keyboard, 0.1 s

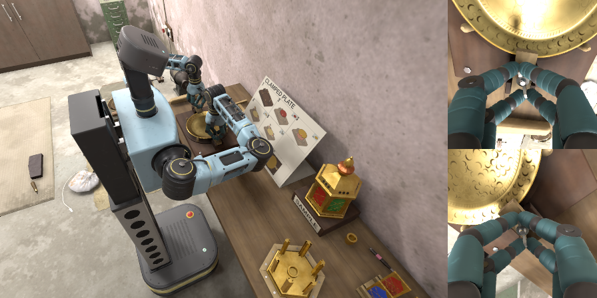R -35 800 816, 0 100 0, 96 0 -27, 0, tips 18 -10 131, 19 3 129, -19 11 131, -19 -3 129. L -136 801 1038, 0 100 0, -84 0 -54, 0, tips 19 3 129, 19 -10 132, -19 -2 129, -19 11 131. Base. Camera 896, 0 74 67, 100 0 0

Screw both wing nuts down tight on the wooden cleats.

R> thumb 0 1 -1 index 0 1 1 L> thumb 0 1 1 middle 0 -1 2
